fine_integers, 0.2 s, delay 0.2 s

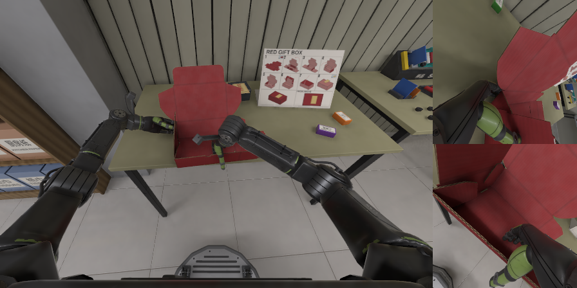R 481 -8 808, -22 -4 -98, 94 28 -22, 83, tips 14 -7 124, 22 88 127, 4 94 125, -12 94 121, -27 96 107. L 620 182 858, -19 -97 -17, -80 5 60, 96, tips 16 8 123, 21 -106 124, 4 -106 125, -13 -107 122, -28 -104 102. Base. Head 0 49. Camera 96 1 1334, 66 0 -75, 0 -100 0
48086,-847,80757,-17849,-23847,2436,8266,1379,-654,12437,2162,8827,12728,428,9397,12497,-1237,9446,12138,-2739,9563,10666,62024,18236,85840,15041,-9337,5289,9600,1605,832,12259,2086,-10642,12394,436,-10627,12524,-1255,-10679,12176,-2781,-10419,10230,0,0,0,12,8513

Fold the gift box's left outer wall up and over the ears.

48357,-1095,79433,-17977,-23568,2981,8331,1540,-174,12567,2112,9479,12646,378,9829,12530,-1242,9426,12139,-2737,9589,10711,62139,18140,85673,15061,-9342,5297,9600,1304,732,12259,2078,-10677,12384,440,-10609,12526,-1244,-10592,12161,-2767,-10367,10217,-9,3,4,31,8509
